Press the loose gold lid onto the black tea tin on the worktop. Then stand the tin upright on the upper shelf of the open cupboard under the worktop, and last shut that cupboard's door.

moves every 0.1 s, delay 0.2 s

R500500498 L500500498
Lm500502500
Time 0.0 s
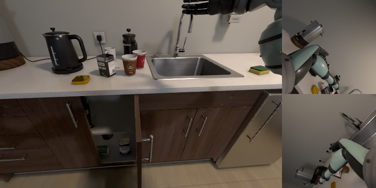C532 R539483379401496517516511598096t515488623i521606624m504606625r487607622e608548303 L376487318571493570571514431096t515512623i521394624m504394625r487393622e366575250

Li498500500m500519499r500511501
Li496500500m500544485r500542494
Li495500500m502555462r502563467
Lm502540457r503550448
Li498500500m502517470r502522457
Lr501502478
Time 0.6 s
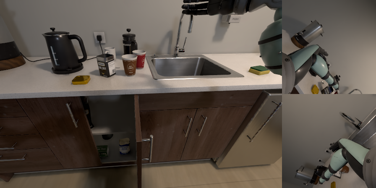C532 R539483379401496517516511598096t515488623i521606624m504606625r487607622e608549303 L376487318571493570571514431076t515512623i517395624m505448599r488450602e366575250

Lm500501494r500500492
Lm500500495r500500496
L503504503498499501500
L508512511496497502500
L513521521492495503500
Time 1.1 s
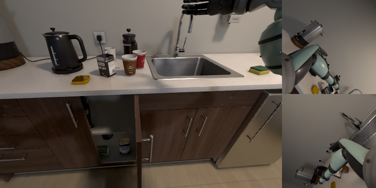C532 R539483379401496517516511598096t515488623i521606624m504606625r487607622e608549303 L376487318571493571571514431072t515512623i515394624m506457575r490460567e366575250

L518529528489493504500
L520533532488492505500
L520534533487492506500
L520534533487492506500
L521534533487491505500
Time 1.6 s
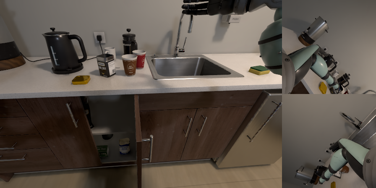C532 R539483379401496517516511598096t515488623i521606624m504606625r487607622e608549303 L383500331563509577577508436072t515512623i515394624m506457574r490460566e366576248

L521534534487491505500
L520533533488492505500e505489526
L520534533487492505500e512495536
L521535534487492505500
L521534534487492506500
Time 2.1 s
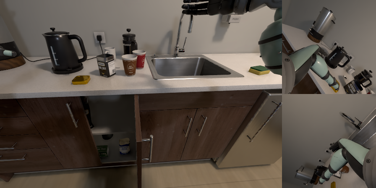C532 R539483379401496517516511598096t515488623i521606624m504606625r487607622e608549303 L394522352547536580586501449072t515512623i515394624m506457574r490460566e365568256

L521534534487492506500
L522534535487492505500
L522535535487492505500
L516526525491494504500
L507511510496497502500
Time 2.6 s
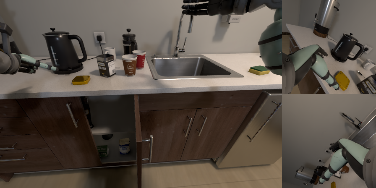C532 R539483379401496517516511598096t515488623i521606624m504606625r487607622e608549303 L405542371531559575593499462072t515512623i515394624m506457574r490460566e378569277

L501501500
hold
hold
hold
hold
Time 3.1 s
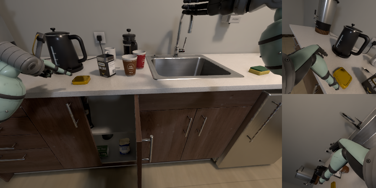C532 R539483379401496517516511598096t515488623i521606624m504606625r487607622e608549303 L408547376526564572594500466072t515512623i515394624m506457574r490460566e381569281

hold
hold
L500499498
hold
hold
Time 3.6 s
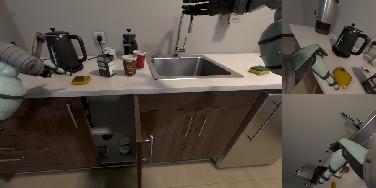C532 R539483379401496517516511598096t515488623i521606624m504606625r487607622e608549303 L408547376526564572594500466072t515512623i515394624m506457574r490460566e381569280

L503502503498497501500
L507505509494494501500
L512509516491490501500
L514511520489488502500
L515512522489487502500
L514512521489487502500
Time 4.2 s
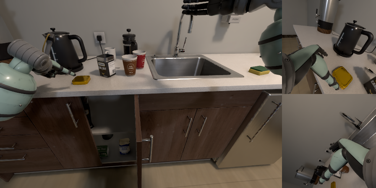C532 R539483379401496517516511598096t515488623i521606624m504606625r487607622e608549303 L410550381517572568597498477072t515512623i515394624m506457574r490460566e390566290

L514513520488487502500
L512514519489488502500
L509516517494492502500
L504518514
L501517510500500500500e510501504
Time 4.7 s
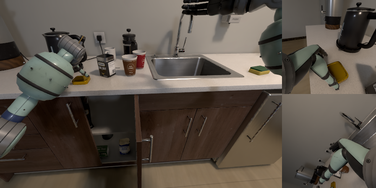C532 R539483379401496517516511598096t515488623i521606624m504606625r487607622e608549302 L417558392501585553600500500072t515512623i515394624m506457574r490460566e408559303

L500514505
L500507501
L501502499
hold
hold
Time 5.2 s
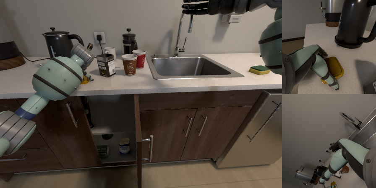C532 R539483379401496517516511598096t515488623i521606624m504606625r487607622e608548303 L417565397500585553600500501072t515512623i515394624m506457574r490460566e409560303

hold
hold
hold
hold
hold
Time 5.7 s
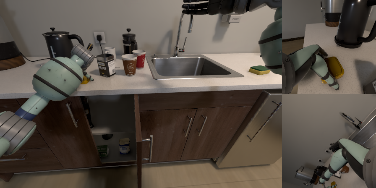C532 R539483379401496517516511598096t515488623i521606624m504606625r487607622e608548303 L417565397500585553600500500072t515512623i515394624m506457574r490460566e409560303

L500498498
L500497498t500498501i500502501
L500497498t500495501i500505501
Lt500492501i500508501
Lt500490501i500508501
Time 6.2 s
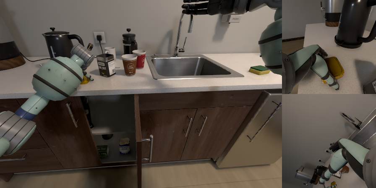C532 R539483379401496517516511598096t515488623i521606624m504606625r487607622e608548303 L417565397500585553600500500072t515512623i515395624m506457574r490460566e409560303

Lt500489500i500507499
Lt500494502i499500500
L500497499t499497501i500502500m500500498r500500498
L501487499t499496500i500507501m500500497
L502472499t499494500i500509501r500500497
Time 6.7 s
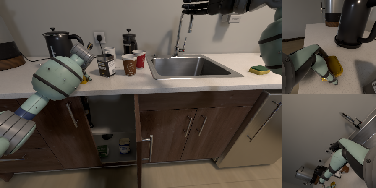C532 R539483379401496517516511598096t515488623i521606624m504606625r487607622e608548303 L417564397500585553600500500056t516501625i515405626m506457574r490460566e409560303

L502457499t500492501i500508501m500500498r500499498
L502448500t500491501i500508501m500500498r500499498
L504448501t501489501i501510501
L505455502500501500500t501488501i501511501m500500498r500500499
L506464504500505500500t501488501i501513501r500500499
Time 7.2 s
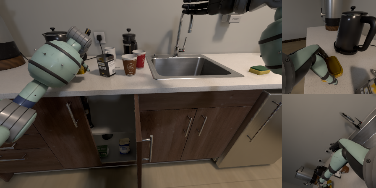C532 R539483379401496517516511598096t515488623i521606624m504606625r487607622e608548303 L418545398500585553600500500054t515501625i515408627m506456570r490459562e414546307

L507473505501511500500t500486501i500514501e508478503
L509482507501516500500t500485501i500515501r500500499
L509488508501518500500t500484501i500516501m500500499
L510495510501519500500t501483501i501518501r500500499
L511497511501520500500t501481501i501519501
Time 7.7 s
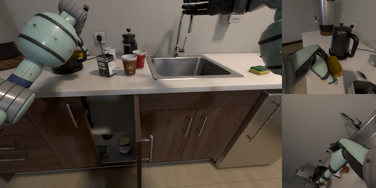C532 R539483379401496517516511598096t515488623i521606624m504606625r487607622e608549303 L422531401507585552599500486053t515500625i515408627m506456569r490459561e415537308

L512499511500520500500t501480501i501520500r500499499
L511499509500518500500t501479501i501521500m500499499
L507499505501511499500t501477501i501522500
Lt501476500i501523500m500500499r500500499
L500500498500501500500t501475500i501525499
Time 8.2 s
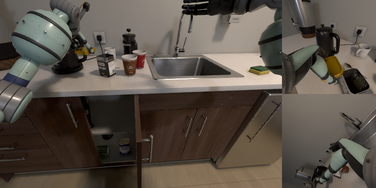C532 R539483379401496517516511598096t515488623i521606624m504606625r487607622e608549303 L429530408526585546587500451053t515500625i515409627m506456567r490458560e414537308

Lt501473500i501526499m500500499r500500499
hold
L502499499501500499500t502471500i502528499m500500499r500500499
L511502505502500495500t502470499i502530498
L522505513503499490500t502469499i502531498m500500499
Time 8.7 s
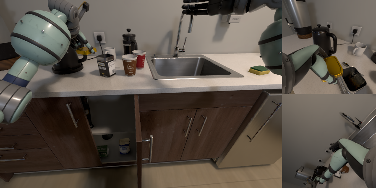C532 R539483379401496517516511598096t515488623i521606624m504606625r487607622e608549303 L429530408527585545586500449053t515500625i515409627m506456566r490458559e414537308

L527507516503499488500t502467499i502532498r500499499
L527507515503500489500t502466498i502533497
L521507510502500493500t502465498i502534497m500500499
L516508505t502464498i502536497
L511507501501500499500t502463497i502537496r500500499
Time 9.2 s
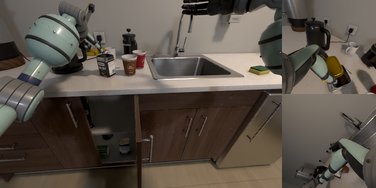C532 R539483379401496517516511598096t515488623i521606624m504606625r487607622e608549302 L440532415539578549585489449052t515500625i516409627m506456565r490457557e422537310

L507507499t502462497i502538496m500499499
L507504499t502460496i503539495
L507501499
L507500499i503540495m500500499
L507500498
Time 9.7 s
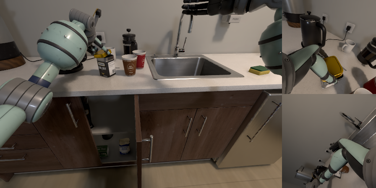C532 R539483379401496517516511598096t515488623i521606624m504606625r487607622e608549303 L446536418542576550585487449052t515499625i515409627m506455564r490457556e426539311

L506501498499500503500
L505501498498500506500
L505501498498500508500
L504502497498500509500
L502504497498500509500
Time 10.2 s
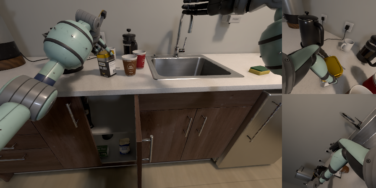C532 R539483379401496517516511598096t515488623i521606624m504606625r487607622e608549303 L449537419537579548586491449052t515499625i515409627m506455563r490457556e431536311

L502504497498500508500
L501502496
hold
L499500496500500500500
hold
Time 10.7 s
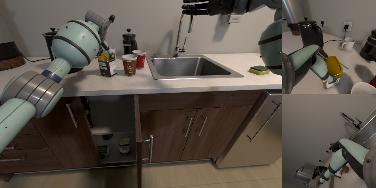C532 R539483379401496517516511598096t515488623i521606624m504606625r487607622e608549302 L450539419527585546586500450052t515499625i515409627m506455563r490457556e433535311

L500500496
L500504496
L500509497
L500510497
L500512497
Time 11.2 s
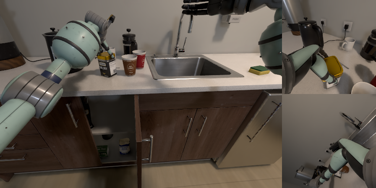C532 R539483379401496517516511598096t515488623i521606624m504606625r487607622e608549303 L449540419527585546586500450052t515499625i515409627m506455563r490457556e433536311

L500516497
L500518498
L501518499t500459496i501540496
L501517499
hold
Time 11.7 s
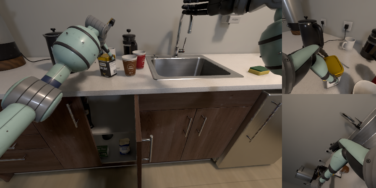C532 R539483379401496517516511598096t515488623i521606624m504606625r487607622e608549303 L449542419527584547586501449052t519498625i517409627m506455563r490457556e432539312

hold
L501507500t499479500i500521500
L501498499t499500500i500501500
L501496499t500501500i500499500
R500499499 L501496498
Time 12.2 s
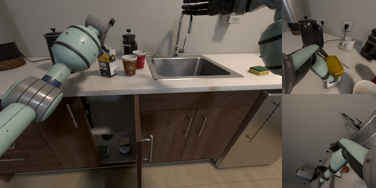C532 R539483379401496517516511598096t515488623i521606624m504606625r487607622e608549303 L449541419527584546586500449053t518499625i517408627m506455563r490457556e432538312

L500495496t501500501i500500501
L499494494i500500501
L496495491505500498500t501504500i501497500m500500501e491504500
L493498487509499495500t499509498i500492498m500501505r500502505
L490500483511499493500t497509497i498489496m500502507r500502506
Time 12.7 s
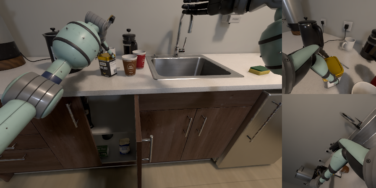C532 R539482379401496517516511598096t515488623i521606624m504606625r487607622e607548303 L449539418527583548586501450058t519502626i517404627m506455563r490457556e430537311

L490499482512499493500i498493497m500502508r500502506
L490500481512499493500t498503499m500500506r500501505
L491500482512499493500m500499504
L493499487508499495500t499501500
L497499493m500500501r500500501
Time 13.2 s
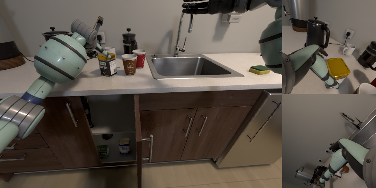C532 R539482379401496517516511598096t515488623i521606624m504606625r487607622e607548303 L444538410536567565588501452071t516512623i516395623m506457573r490460565e414553307

L500499497
hold
hold
Lm500500502
Li501499501m499499514r500501506
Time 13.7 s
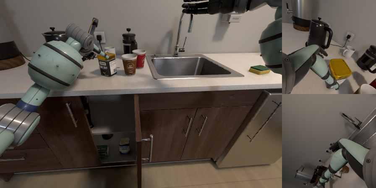C532 R539482379401496517516511598096t515488623i521606624m504606625r487607622e607548303 L444538409536565567588500452072t515512623i516395623m506456574r490460566e412555306

Li504499501m498485536r499496530
Li505500501m498453546r498467552
Lm499442534r498438546
Lm500455513r499440523
Lr500469503
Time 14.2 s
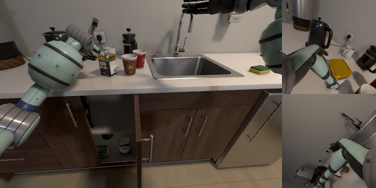C532 R539482379401496517516511598096t515488623i521606624m504606625r487607622e607548303 L444538409536565567588500452087t515512623i520394624m504428620r488444611e412555306

Lm500492499r500487498
Lm500497500
L501506500502500499500
L503516503504500498500
L504523506505499497500
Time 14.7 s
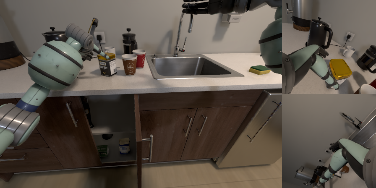C532 R539482379401496517516511598096t515488623i521606624m504606625r487607622e607548303 L444538409537564567588500452096t515512623i521394624m504394625r488394622e412555306

L504523508505499497500
L505518509504499498500
L506513510
L506507507
L503502503
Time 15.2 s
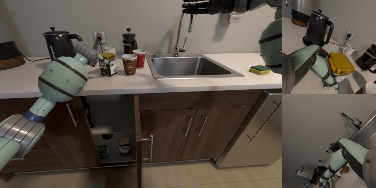C532 R539482379401496517516511598096t515488623i521606624m504606625r487607622e608548303 L446549415538557572588500453096t515512623i521394624m504394625r488394621e415564304

hold
hold
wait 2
L500499498t500499501i500502501m500502500r500502500
Lt500495501i500505501m500505500r500506500
Lt500492501i500508501m500509500r500509500
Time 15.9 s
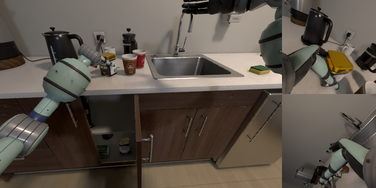C532 R539482379401496517516511598096t515488623i521606624m504606625r487607622e607548303 L447550416538557572588500453096t515512623i521395624m504394625r488394621e416564305

Lt500489501i500509500m500510500r500510500
Lt500495501i500510500m500511500r500510500
Lt500503501i500510500m500510500r500510500
Li500510500m500511500r500511500
Li500499500m500511500r500511500
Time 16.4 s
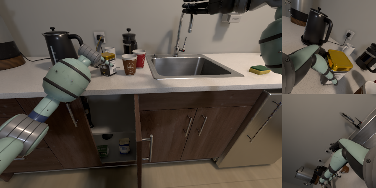C532 R539482379401496517516511598096t515488623i521606624m504606625r487607622e607548303 L447550416538557572588500453079t515502626i521408625m504408625r488408621e416564305

Lm500511500r500511500
Lt500499501i500501500m500500499r500503500
Lt500487503i500511500m500500499
Lt501471503i500520499m500504499r500499500
Lt502456499i500524497m500510498
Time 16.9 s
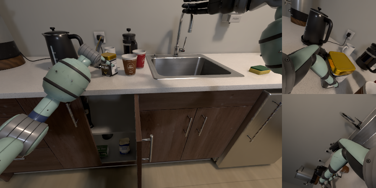C532 R539482379401496517516511598096t515488623i521606624m504606625r487607622e607548303 L447550416538557572588500453074t515505625i521414625m504418625r488421621e416564305

Lt502460497i499523496m500512497
L500497498i499525496m500514497
L500490496
L501481492500501500500
L503476482500502500500t503462497r500506499e498491501
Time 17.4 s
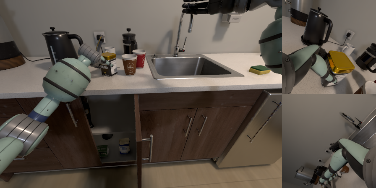C532 R539482379401496517516511598096t515488623i521606624m504606625r487607622e607548303 L447550416538558572588500453066t514498626i521417626m504418625r488420621e416564305

L504478471501503500500e491497497
L505486458501505500500e485508492
L507496449500507499500r500499501e481517487
L507501445500508499500t503461497r500497501e480519485
L508500444500508500500e481517485
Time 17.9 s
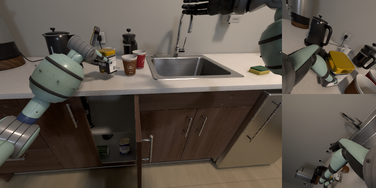C532 R539483379401496517516511598096t515488623i521606624m504606625r487607622e608549303 L449542402542557570586501448066t514499626i520417626m504419625r487424621e410564303

L509500444500508500500e483515485
L509500444499508500500r500505499e486514486
L508501443499508500500e486513485
L508501444500508500500e487511486
L508500444500508500500r500497501e488510487
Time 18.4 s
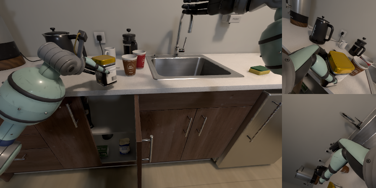C532 R539483379401496517516511598096t515488623i521606624m504606625r487607622e608549303 L454543369553557563577500436066t514499626i520417626m504419625r487424621e398574292

L507500449499507500500e492509490
L505500469499505500500e495506493
L503499489r501502500
Lr501505499
hold
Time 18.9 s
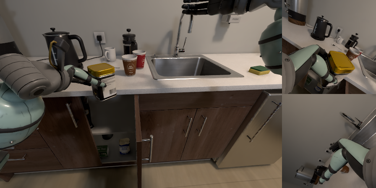C532 R539483379401496517516511598096t515488623i521606624m504606625r487607622e608549303 L457544350558558557570500428066t514499626i520417626m504419625r487421622e394576288

Lr500501500
Lr500498500
L500497498
hold
Lr500504500
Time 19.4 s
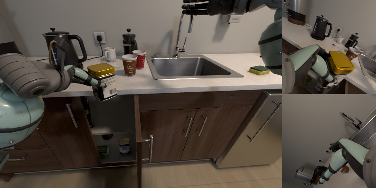C532 R539483379401496517516511598096t515488623i521606624m504606625r487607622e608549303 L458544350558558557570500428066t514499626i520417626m504419625r487422621e394576288

hold
L500498498501500499500
Lr500497501
L500506498500499500500
L501519499500497500500
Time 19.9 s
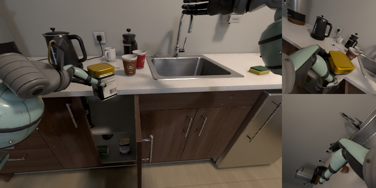C532 R539483379401496517516511598096t515488623i521606624m504606625r487607622e608549303 L457544350559557557570500428066t514499626i520417626m504419625r487424621e393576288

L502534500500495500500t503462497r501502499
L502546500500494500500r501506499e499529479
L502552500500493500500e498530476
L502554500500493500500r500501500e501529475
L503555501500493500500r500496500e503528475
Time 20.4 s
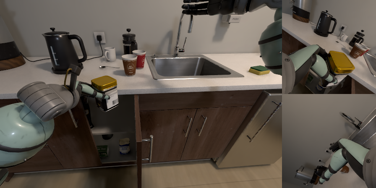C532 R539483379401496517516511598096t515488623i521606624m504606625r487607622e608548303 L458563351553558562576500435066t515499626i520417626m504419625r488424621e393587280

L503555501501493500500e505526476
L502553502501492500500r500501500e507524479
L502552503500492500500i500523496m501512497r500506499e510522482
L501549507500493500500e512518486
L500547512500493500500i500524496r500502500e513515491
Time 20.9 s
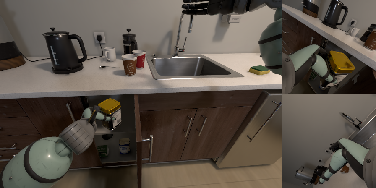C532 R539483379401496517516511598096t515488623i521606624m504606625r487607622e608548303 L459590353545557568583500445066t515499626i520417626m504419625r487421621e394599269

L498543519500494499500m500513497r500496501e513511497
L497539525e512507502
L495535530500499500500e511502507
L493530536m500512497r501506499e513499513
L492525542e516497519
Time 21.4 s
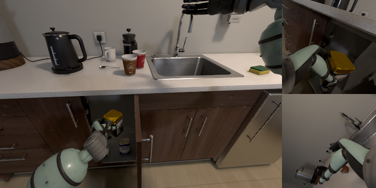C532 R539483379401496517516511598096t515488623i521606624m504606625r487607622e608548303 L458614363539557572588500453066t515499626i521417626m504419625r487421622e400606263

L492523545e519495524
L491522548r500496501e522493528
L491521548e525491530
L491521547e529490532
L491520546r500505499e533487533
